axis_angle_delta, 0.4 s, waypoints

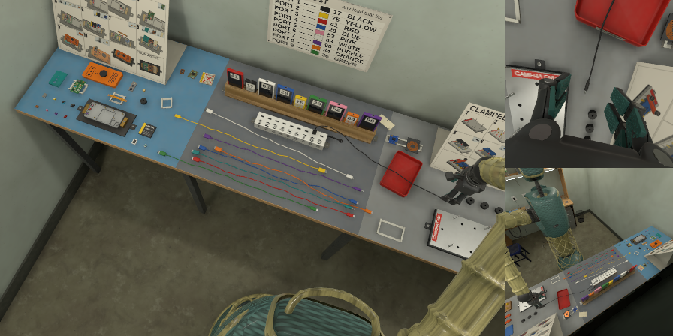R 802 -398 914, 5 1 -100, 99 -11 5, 70. Base. Camera 98 107 2242, 35 14 -93, 39 -92 0

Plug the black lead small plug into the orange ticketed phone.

position: -0.1 -1.4 -0.8; rotation: -0.13 0.73 0.67 4.2
base: 0.0 0.0 0.0
